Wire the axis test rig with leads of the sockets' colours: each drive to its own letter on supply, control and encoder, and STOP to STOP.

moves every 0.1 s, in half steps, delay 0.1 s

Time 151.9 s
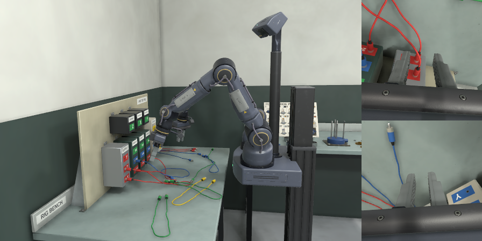C509 R494607705486598516425500434019e562500704 L464602587465594499504501400034e546501565

R460506378500518500500 L525510379501478483500
R461506382498518501500 L523508399502482487500
R461506382498516501500 L517506421501486491500
R461506382500516500500 L512502450500490494500
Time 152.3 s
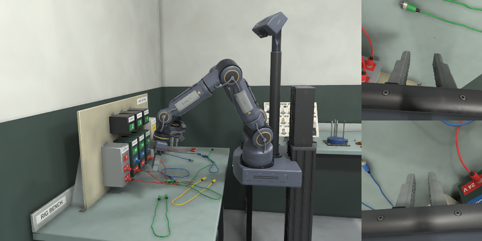C509 R484609676489598518416501446019e550507684 L470604559477597496521501402034e548503557

R461506382500516500500 L508500479
R462512384499516503500 L505500496
R463520396499516503500e463566434
R469534420500516500500
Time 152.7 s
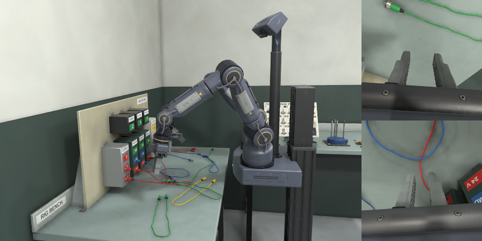C509 R475612650491598519410500456019e542520667 L471605554480598495524500403034e548503556

R481552458500514500500 L501498502
R490550487499510503500
R496526501499504503500
hold
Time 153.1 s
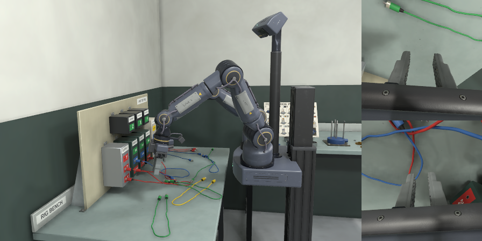C509 R471621641493598520406500465019e538529662 L471605554480598495524500403034e548503556

hold
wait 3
L503498503
R501498504 L504498505
hold
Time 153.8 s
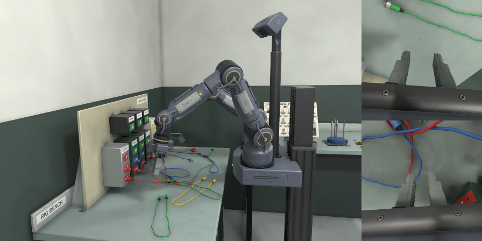C509 R471621641493598520406500465019e538529662 L471605554480598495524500403034e548503556

hold
hold
R502526506
R503554510
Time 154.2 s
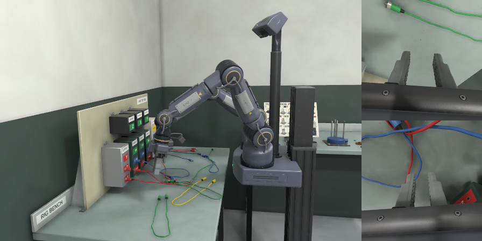C509 R471621642493598520406500465019e538529662 L471605555480598495524500403034e548503556

R502562514
R502552512
R501542510 L503496501
R500532508
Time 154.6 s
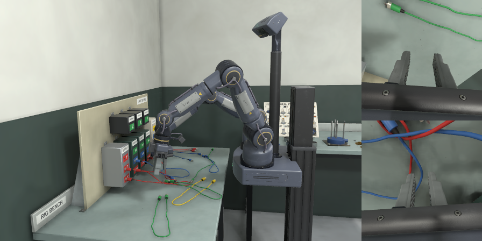C509 R471634644493598520406500465019e535535661 L471605555480598495524500403034e548503556

R500520506
hold
hold
R502498499498500501497
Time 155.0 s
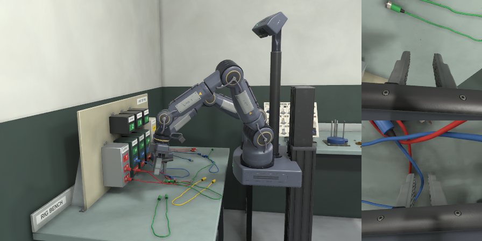C509 R470638645493598520406500465019e534537661 L471605555480598495524500403034e548503556

hold
R503498501500500500500
R503498501500500500497
R503498501500500500497
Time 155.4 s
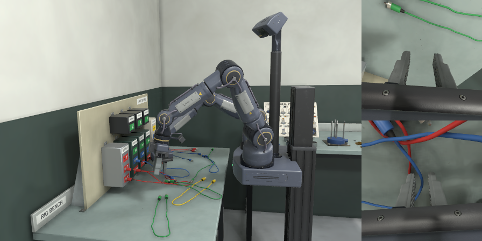C509 R470638645493598519406500465016e534537661 L471605555480598495524500403034e548503556

R503498501500500500497
R503498501500500500497
R503498501500500500497
hold
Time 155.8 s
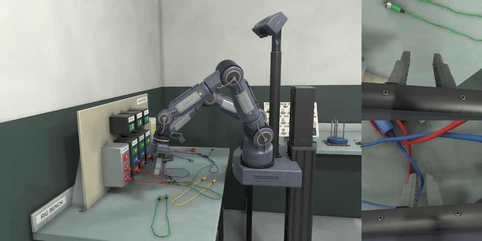C509 R470638645493598520406500465012e534537661 L471605555480598495524500403034e548503556

R503498501500500500497
hold
R501498502500500500497
hold
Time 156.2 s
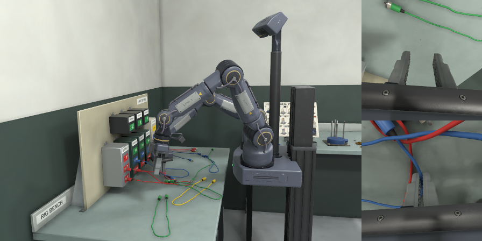C509 R470638645493598520406500465004e534537661 L471605555480598495524500403034e548503556

hold
R503498501500500500506
hold
hold
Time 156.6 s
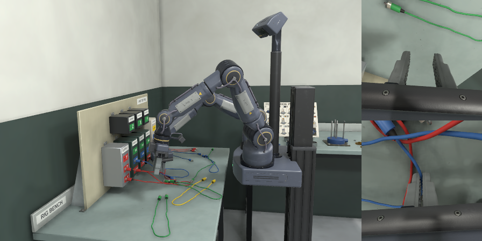C509 R470638645493598520406501465003e534537661 L471605555480598495524500403034e548503556

hold
hold
R503498501500500500506
hold
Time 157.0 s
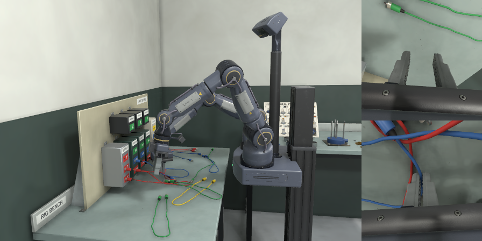C509 R470638645493598520406501465004e534537661 L471605555480598495524500403034e548503556

hold
hold
R497476516
R489452533499502503500
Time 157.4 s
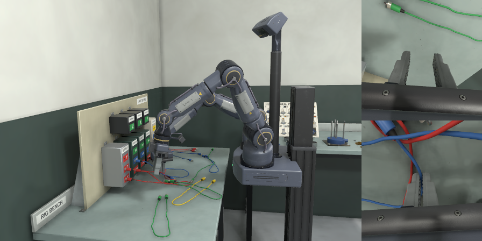C509 R470638645493598520406501465004e534537661 L471605555480598495524500403034e548503556

R492442555499510503500
R503444570500522500500
R521446573499538498500
R538452574500552500500
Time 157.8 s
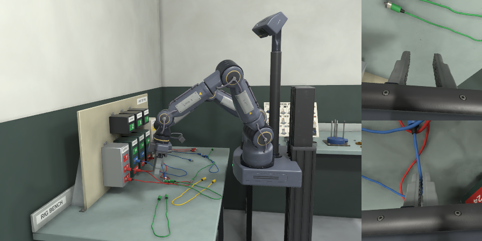C509 R469626657495598520403500476004e537526670 L471605555480598495524500403034e548503556

R549466571502564499500
R556478564502572499500
R560490559500574500500
R563498554500574500500e515474522
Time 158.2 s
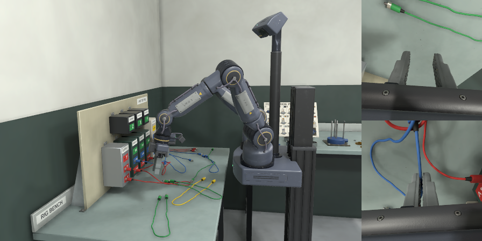C509 R480619671505598520403500525004e542518674 L471605554480598495524500403034e548503556

R567504546499574498500 Le498504492
R571512539499574498500
R577518532500574500500
R580524527500572500500
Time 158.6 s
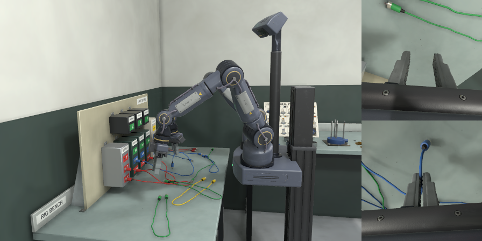C509 R494621681515598514431500572004e546512678 L471605555480598495524500403034e549503555

R583528524500574500500e515486495
R582534521502574499500e513494473
R575544512500568500500e503508455
R567554506500562500500e493522450
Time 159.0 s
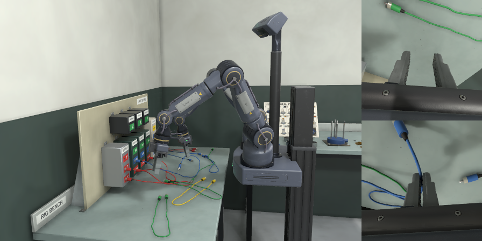C509 R509627685520598506472500596004e549510676 L471605555480598495524500403034e549504555

R545556503500542500500e482534455
R526552502500524500500e477540461
R513532502500512500500e482528476
R506510500
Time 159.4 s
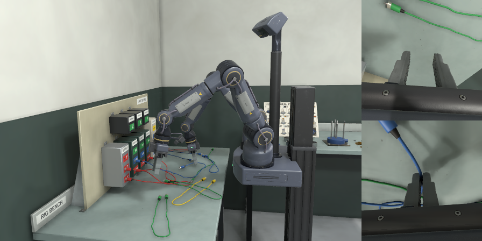C509 R519639686521598499506500600004e546516666 L471605555480598495524500403034e549504555

hold
hold
hold
R501498502500500500519
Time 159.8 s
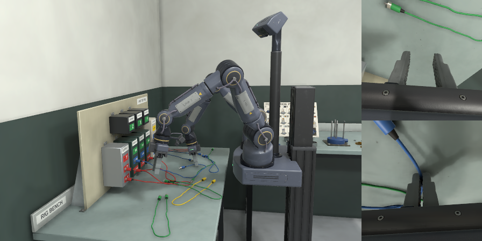C509 R520640686521598498508500600004e545517665 L471605555480598495524500403034e548503555

hold
hold
hold
R502498499
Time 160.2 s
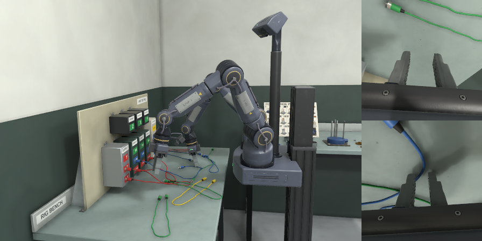C509 R520640686521598498508500600023e545517665 L471605555480598495524500403034e548503555

R498478501
R492452502e524484482
R486430502e535476479 L503498501
R484420501e538468488
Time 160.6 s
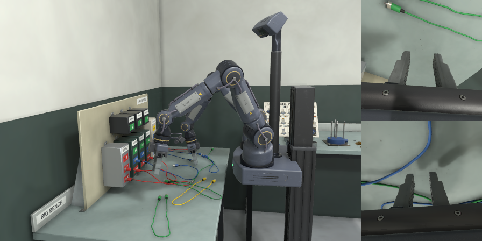C509 R519635686521598498508500600023e548515663 L471605555480598495524500403034e549503555

R486424502
R490440503
R495464504
hold
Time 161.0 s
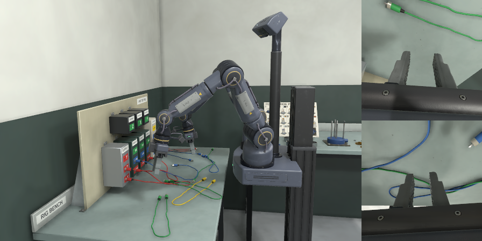C509 R516620686521598498508500600023e555509662 L471605555480598495524500403034e548504555

hold
hold
hold
hold
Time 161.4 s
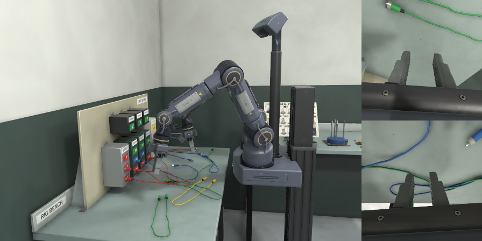C509 R515618686521598499508500600023e556508662 L471605555480598495524500403034e548504555

hold
R502502499
hold
R503500501
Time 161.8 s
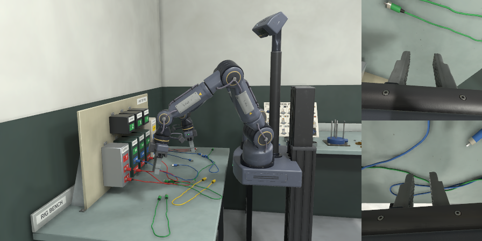C509 R515619686521598499508500600023e555508662 L471605555480598495524500403034e549504555

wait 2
R500498506500484500512
R495498512500466500500
R489498518499448498500
R486498521499436498500
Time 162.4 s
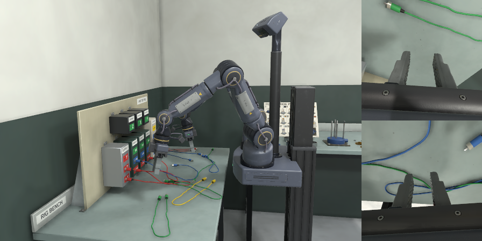C509 R515618687521598501496500600032e555508663 L471605555480598495524500403034e549504555

R485498526499428498500
R483500526500424500500
R481498525502424499500
R481498525502422499500
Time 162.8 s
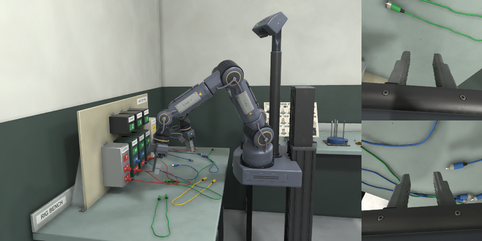C509 R510619693518597513440500580035e554508667 L471605555480598495524500403034e549504555

R481498525502422499500
R481498527502424499500
R481498525502424499500
R480500523502424499500
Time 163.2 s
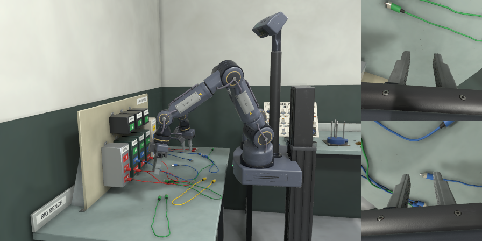C509 R505618698508597523406500534035e555506672 L471605555480598495524500403034e548504555

R480498523502424499500
R479498521502424499500
R481498521503424501500
R483498520501424502500
